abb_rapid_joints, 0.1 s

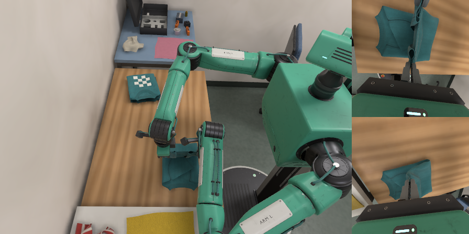R joints 93 9 -102 86 -83 91 77, 559 20 134, -9 -19 -98, 0 -98 19, 3. L joints 70 28 -79 127 71 -90 95, 414 17 131, 8 -20 -98, -1 -98 20, 5. Torso joints 628. Base. Camera 566 560 999, -5 -65 -76, -100 1 5
T_ROB_R: MoveAbsJ [93.4,8.6,-101.6,85.6,-83.3,90.9,76.8], vmax, fine, tool0;
T_ROB_R: g_MoveTo 3.2;
T_ROB_L: MoveAbsJ [70.1,28.3,-79.1,127.3,70.6,-90.4,95.0], vmax, fine, tool0;
T_ROB_L: g_MoveTo 4.6;
Set_torso [627.6];
Set_base [0.0,0.0,0.0];

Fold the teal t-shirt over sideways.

T_ROB_R: MoveAbsJ [92.6,4.5,-103.0,82.2,-84.0,92.0,77.7], vmax, fine, tool0;
T_ROB_R: g_MoveTo 0.0;
T_ROB_L: MoveAbsJ [67.5,32.7,-79.0,129.4,68.4,-86.8,92.7], vmax, fine, tool0;
T_ROB_L: g_MoveTo 6.8;
Set_base [0.0,0.1,0.0];
